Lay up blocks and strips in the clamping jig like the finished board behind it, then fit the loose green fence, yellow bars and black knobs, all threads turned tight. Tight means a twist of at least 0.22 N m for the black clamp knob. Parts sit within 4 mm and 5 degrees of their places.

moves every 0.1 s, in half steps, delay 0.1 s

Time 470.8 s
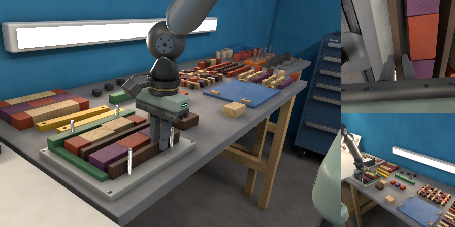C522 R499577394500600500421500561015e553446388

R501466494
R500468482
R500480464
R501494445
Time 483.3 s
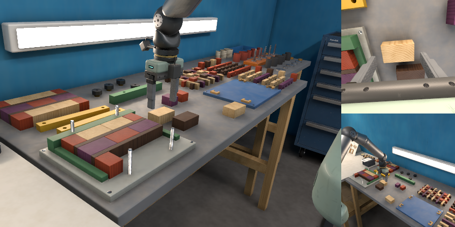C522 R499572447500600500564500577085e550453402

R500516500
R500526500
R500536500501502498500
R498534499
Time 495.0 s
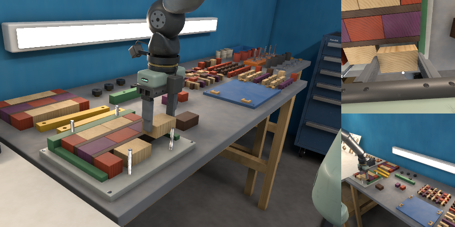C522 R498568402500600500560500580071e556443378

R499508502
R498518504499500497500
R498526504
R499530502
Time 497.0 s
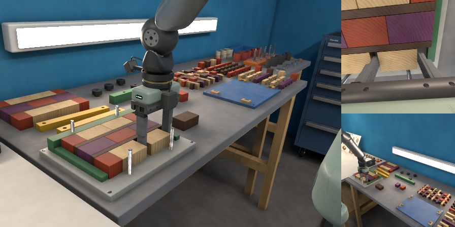C522 R496575400501600500560500580075e550448378

R504474520500490500500
R509486549500478500500
R517496579498466499483
R521500606498454499500
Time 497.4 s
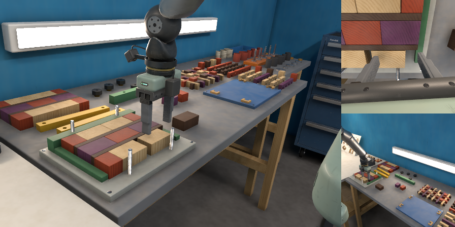C522 R497570405501600500553500585075e553445381

R522500618500448500500
R522500622499446502500
R524502623500446500500
R524500623502446501500e512516571
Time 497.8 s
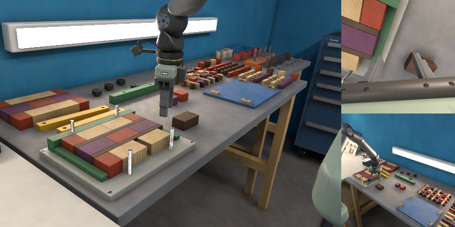C522 R502570434501600499513501599058e555447398

R523500621502446501500
R522500622500446500500
R524500623500446500500
R525500621499446502500
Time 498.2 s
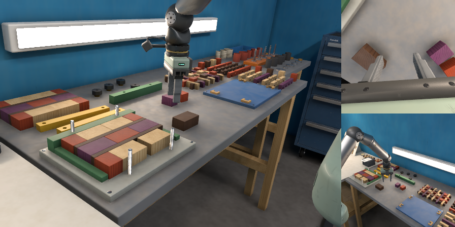C522 R508570461501600500471501596058e559451415

R523500621501446503500
R523500616502448501500
R520502604500454500500
R513506573500466500500
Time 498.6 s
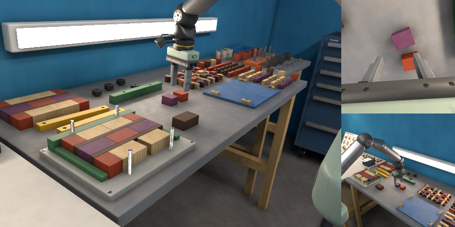C522 R513570487500600500436500577058e564459432

R508510542502480501500
R502506514
hold
R500500500
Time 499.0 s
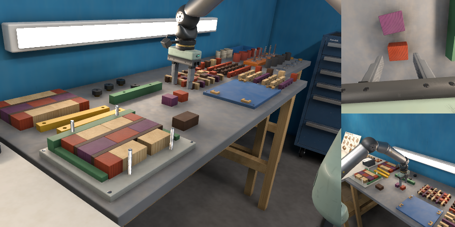C522 R514572495500600500427500568058e566465439

R500500500500500500500
hold
R500502500
R500510500
R500522500
R498534499
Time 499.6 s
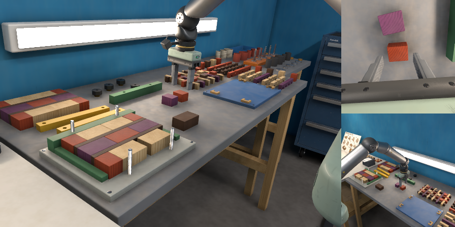C522 R514573496500600500426500568058e566465439

R499538497
R500530500
R500516500
R500508500
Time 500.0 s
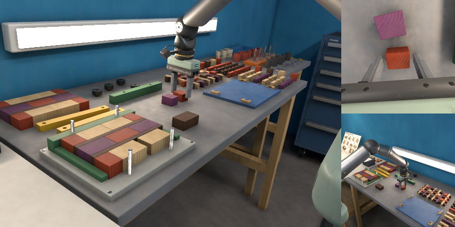C522 R514580495500600500426500568058e565469441

hold
hold
hold
R500498500500500500460
R500500500500500500460
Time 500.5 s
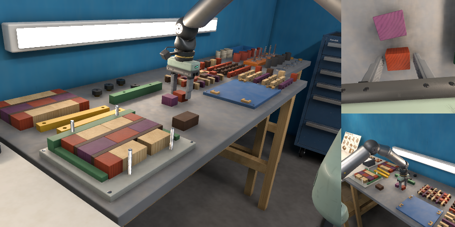C522 R514581495500600500426500568058e565470441

R500500500500500500460
R500500500500500500490
R499490497500500500490
R500474496500500500490
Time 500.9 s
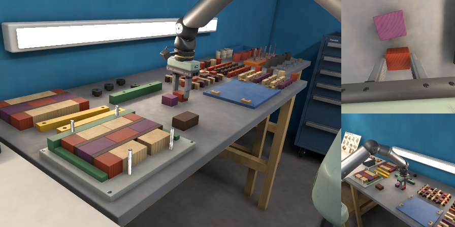C522 R514581495500600500426500568042e565470441

R498452477500498500500
R495434446
R492438416500498500500
R491464400500496500500e502440436
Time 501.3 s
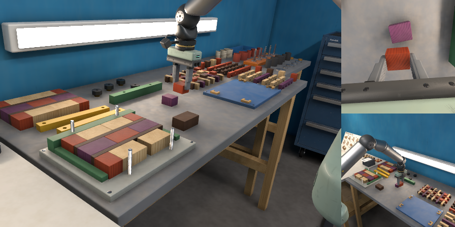C522 R514571489500600500426500567042e567461436

R490486393
R492496389498496499500
R492500389
R491500391500496500500
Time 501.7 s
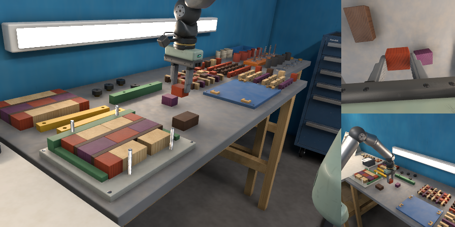C522 R512566463500600500424500565042e567450423

R491500391
R490500388500496500500
R490500388498496499500
R490498388498496499500
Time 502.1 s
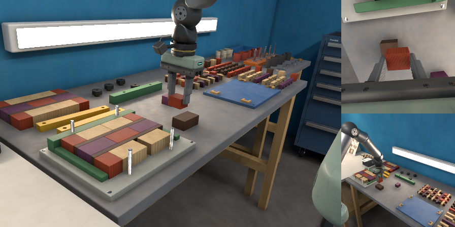C522 R510566438500600500422499563042e567443411

R491498391
R491500395500498500500
R494504412500498500500
R495508442
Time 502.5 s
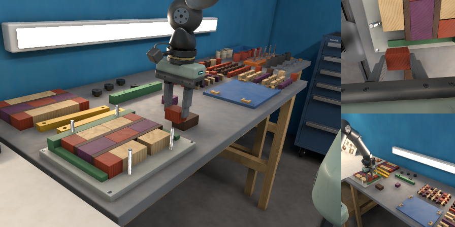C522 R508566414500600500421499561042e566440400

R497508470498498499500
R499506488
hold
hold
